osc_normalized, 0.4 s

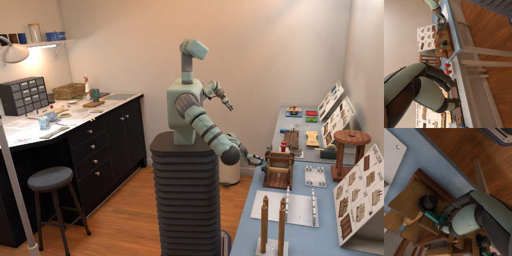R 397 -112 96, 97 -22 -4, 0 18 -98, 8, tips 13 30 104, 20 51 105, 6 51 105. L 234 485 222, 50 18 -85, -37 93 -3, 23, tips 13 -22 105, 20 -57 106, 6 -57 105. Base. Camera 236 -1624 818, -13 94 -33, 99 11 -6

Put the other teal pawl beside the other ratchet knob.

[0.071, -0.015, -0.001, 0.007, 0.004, 0.000, 1.00, -0.001, -0.010, 0.003, 0.000, 0.000, 0.000, -0.004, 0.010, 0.006, 0.000, 0.000, 0.000, 0.000, 0.000, 0.000, 0.43, 0.000, 0.000, 0.000, 0.000, 0.000, 0.000, 0.000, 0.000, 0.000, 0.000, 0.000, 0.000]
